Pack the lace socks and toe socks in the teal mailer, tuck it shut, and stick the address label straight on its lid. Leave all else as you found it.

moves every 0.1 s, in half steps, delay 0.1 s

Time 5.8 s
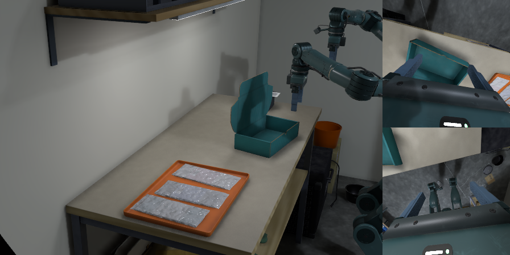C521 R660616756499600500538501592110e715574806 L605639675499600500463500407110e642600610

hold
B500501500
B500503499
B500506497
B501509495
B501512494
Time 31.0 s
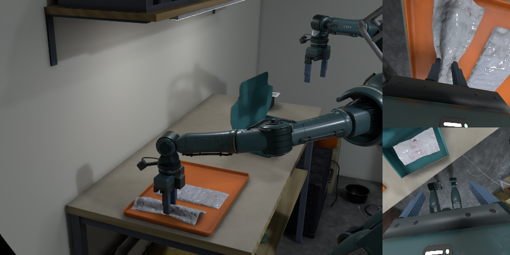C521 R625616691499600500570501571110e695574716 L487682550500600500543500590023e559616533

L500506500500500500490
hold
hold
L502504499
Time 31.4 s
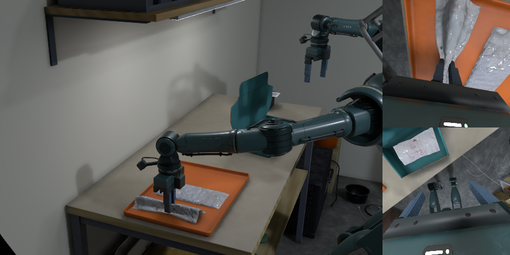C521 R625616691499600500570501571110e695574716 L486682550500600500543500590012e559616534

L499486498
L499464498
L497438499
L497418499
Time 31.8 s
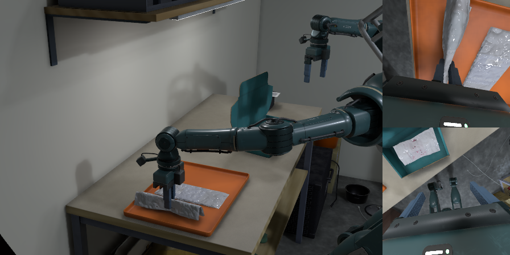C521 R625616691499600500570501571110e695574716 L486676550500600500543500590011e559615533

L497412499
L497416499
L498432501
L500452500
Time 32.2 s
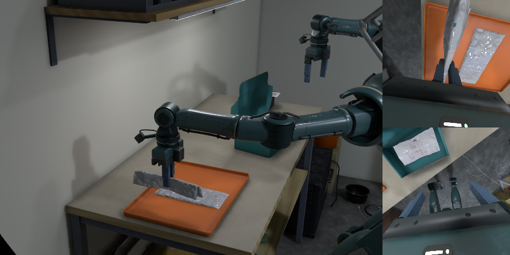C521 R625616691499600500570501571110e695574716 L486658550500600500543500590011e559610533

L500474500
hold
L498500501
hold
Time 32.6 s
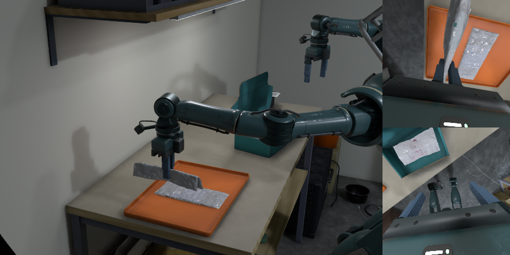C521 R625616691499600500570501571110e695574716 L486653549500600500543500590011e559608534

L500500500
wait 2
B500499501
B500498502
B501497504
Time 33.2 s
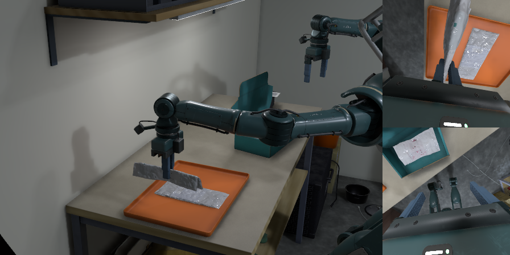C521 R625616691499600500570501571110e695574716 L486653549500600500543500590011e559608534

B501496505
B501495507
B502494508
B502492509
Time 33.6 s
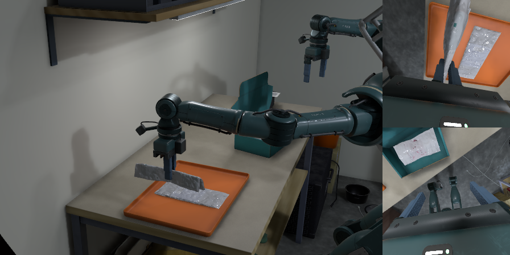C521 R624616692499600500569501572110e694574718 L488653548500600500542500591011e561608534

B502492509
B502491510
B502491511
B502491512
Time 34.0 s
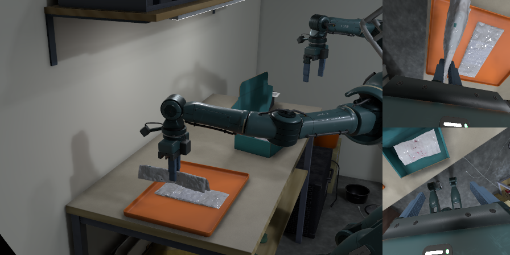C521 R624616693499600500567501574110e692574721 L491653546500600500539500592011e565608534

B502490513
B502490513
B503490512
B503490512
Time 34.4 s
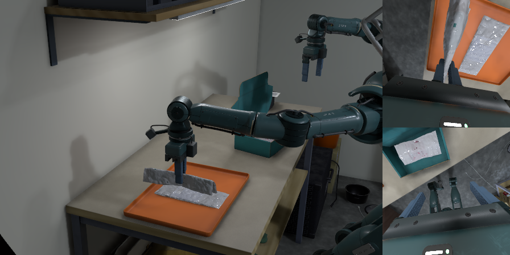C521 R622616695499600500564501577110e690574725 L496653542500600500535500594011e570608533

B502490512
B502490512
B502491511
B502492510
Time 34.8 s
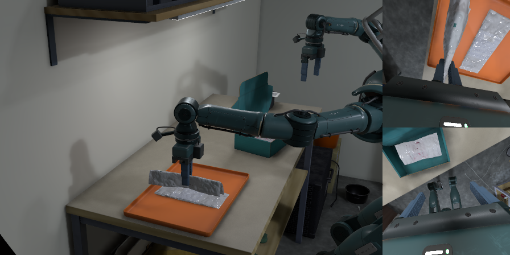C521 R621616696499600500561501579110e688574730 L500653539500600500532500595011e574608533

B502492509
B502493509
B501494508
B501495506
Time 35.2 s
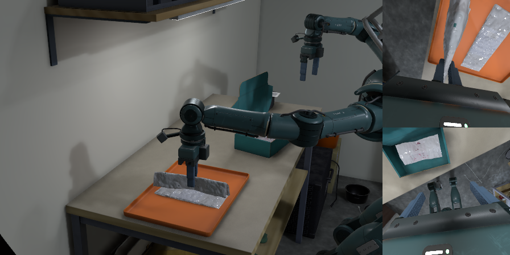C521 R620616698499600500559501581110e685574733 L504653537500600500529500596011e578608533

B501496505
B501497504
hold
hold
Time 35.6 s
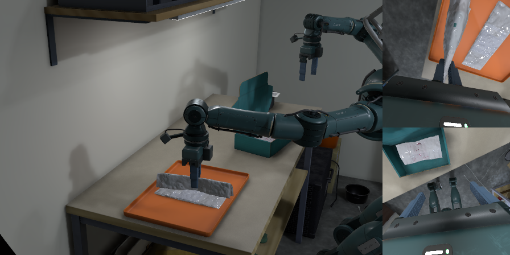C521 R619616699499600500558501582110e684574735 L506653536500600500527500596011e580608533

hold
L514500525500510500500
L528500555500520500500
L540500576500530500500
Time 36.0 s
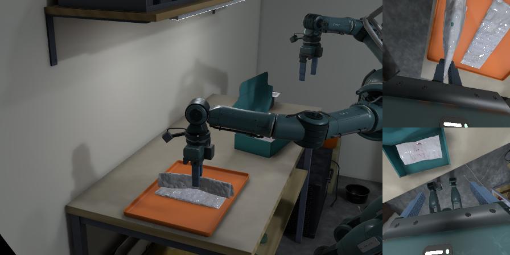C521 R619616699499600500558501582110e684574735 L508653540500600500532500595011e581608532

L545500589500536500500
L549502596502538499500
L550502598502538499500
L550502598501538497500
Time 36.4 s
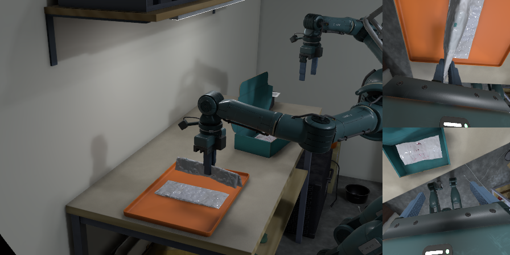C521 R619616699499600500558501582110e684574735 L518653560500600500556500583011e585610527

L549500596499536498500
L550500598500538500500
L550500598502538499500
L547502597502538499500e480488529
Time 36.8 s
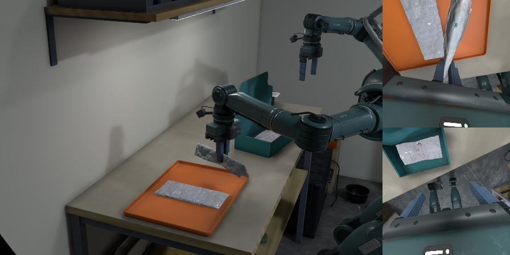C521 R619616699499600500558501582110e684574735 L529654581500600500577501563011e583610530

L547502597502538499500e475490536
L549500596502536499500e472494544
L548502595499536498500
L549500596500538500500
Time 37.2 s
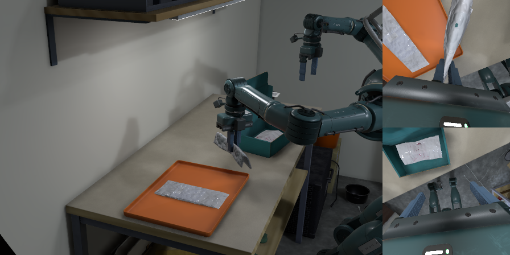C521 R619616699499600500558501582110e684574735 L539654603500600500592500539011e578609537

L548500595502538499500
L548502595502536499500
L547502597502538499500
L547500597500538500500e477490574
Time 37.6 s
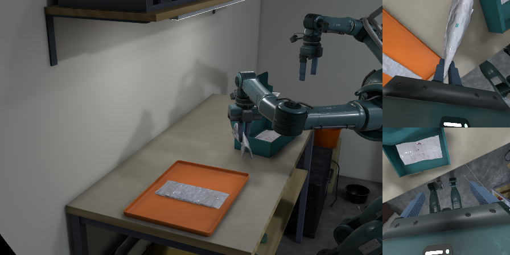C521 R619616699499600500558501582110e684574735 L550654624500600500599500511011e571608550

L547500597500536500500
L549500596502536499500
L548502595502538499500
L547502597500538500500
